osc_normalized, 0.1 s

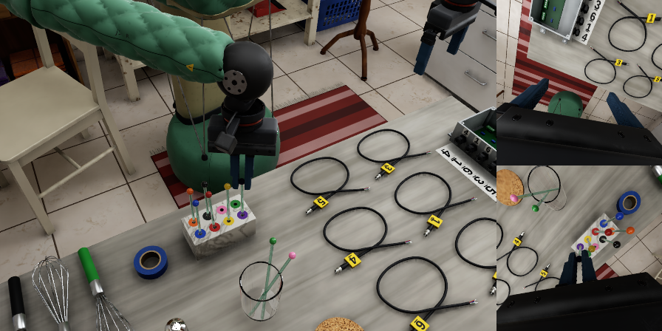R 819 -527 155, 14 -15 -98, -68 -73 1, 10. L 851 -19 215, 0 0 -100, 0 -100 0, 110. Camera 1211 -830 739, -52 42 -74, 63 78 0

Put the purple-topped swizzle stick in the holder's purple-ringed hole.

[0.000, 0.000, 0.000, -0.004, -0.007, 0.000, 0.54, 0.000, 0.000, 0.000, 0.000, 0.000, 0.000, -1.00]
